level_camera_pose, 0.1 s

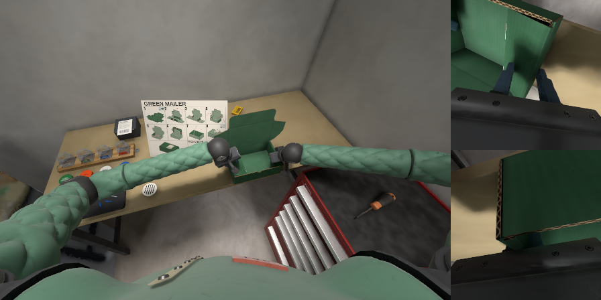R 255 765 541, -13 86 50, -97 0 -26, 9. L 33 719 475, 29 91 30, -90 37 -25, 40. Base. Head -2 52. Camera 792, 0 79 61, 100 0 0
R564691385487586550403500474009 L508680369529591530410537475040 B500500500 E500500

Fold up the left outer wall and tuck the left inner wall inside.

R563693385486585552403500474000 L507685369502592539404513474033
